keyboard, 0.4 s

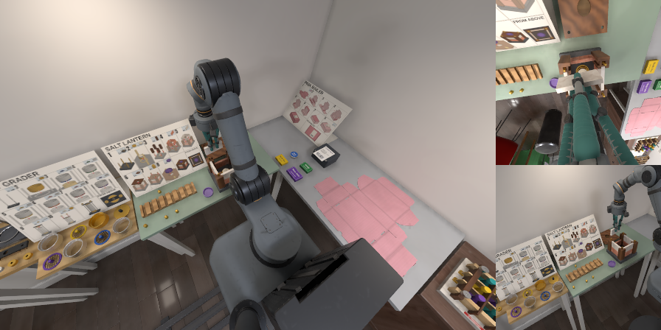R -173 613 566, -1 100 0, 41 1 91, 20. Base. Camera 840, 0 81 59, 100 0 0

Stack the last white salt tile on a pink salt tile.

> d18 f25 w12 e4 x9
